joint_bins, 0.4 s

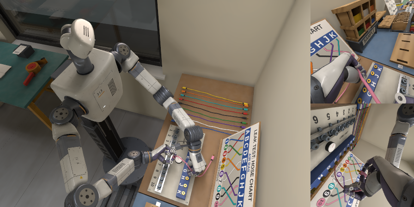R joints 78 45 -126 117 131 44 -135, 530 -75 163, 96 7 -28, -7 100 0, 1, tips 18 37 103, 19 58 109, 6 46 62, -10 44 56, -22 42 51. L joints 46 0 -41 67 44 -64 12, 618 -111 139, -20 -32 -93, -84 54 0, 0, tips 13 -39 125, 17 -49 125, 6 -43 67, -10 -41 60, -22 -40 55. Torso joints 850. Base. Camera 682 -436 1203, -32 49 -81, 89 44 -8

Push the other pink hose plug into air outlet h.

128 128 128 128 128 128 128 1 128 128 128 128 128 128 128 128 128 128 128 128 128 128 128 128 128 128 128 128 128 128 82 128 150 129 126 99 129 128 128 133 128 128 130 128 129 131 128 128 128 128
